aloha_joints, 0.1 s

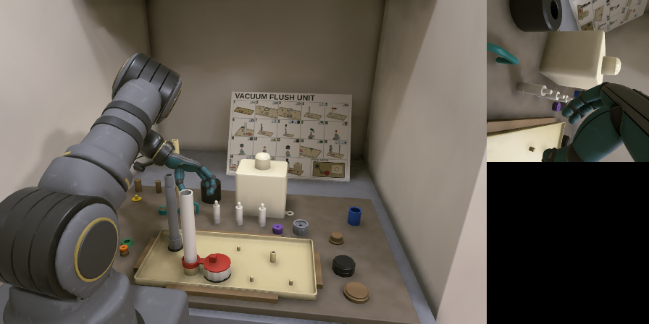R joints 10 59 38 79 -80 92 81, 516 -29 124, -49 -45 -75, 68 -73 -1, 45, tips 12 10 104, 18 68 105, 3 68 105. Torso joints 573. Base. Camera -222 -237 541, 91 12 -40, 13 -99 0
[0.173, 1.030, 0.661, 1.371, -1.401, 1.613, 1.415, 0.55, 0.012, 0.010, 0.104, 0.018, 0.068, 0.105, 0.003, 0.068, 0.105, 0.573, 0.000, 0.000, 0.000]

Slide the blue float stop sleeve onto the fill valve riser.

[0.396, 0.867, 0.647, 1.553, -1.498, 1.397, 1.266, 0.56, 0.012, 0.010, 0.104, 0.018, 0.068, 0.105, 0.003, 0.068, 0.105, 0.574, 0.000, 0.000, 0.000]
